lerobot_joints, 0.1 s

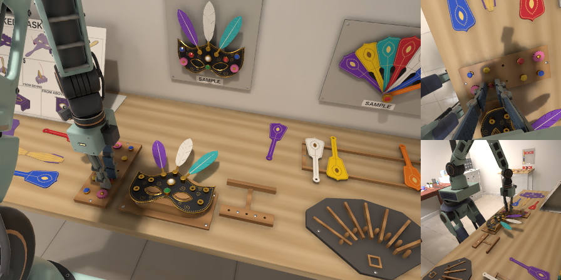R joints -3 39 16 124 -29 21 -46, 401 108 36, -1 0 -100, 100 -2 -1, 23. Torso joints 362. Camera -31 -232 615, 73 14 -67, 21 -98 3
{"j1.pos": -2.6, "j2.pos": 39.3, "j3.pos": 15.6, "j4.pos": 124.0, "j5.pos": -29.3, "j6.pos": 20.7, "j7.pos": -46.2, "grip.pos": 17, "t1.pos": 361.8}

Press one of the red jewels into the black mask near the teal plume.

{"j1.pos": -2.4, "j2.pos": 39.4, "j3.pos": 15.6, "j4.pos": 124.2, "j5.pos": -29.4, "j6.pos": 20.2, "j7.pos": -46.3, "grip.pos": 17, "t1.pos": 361.8}
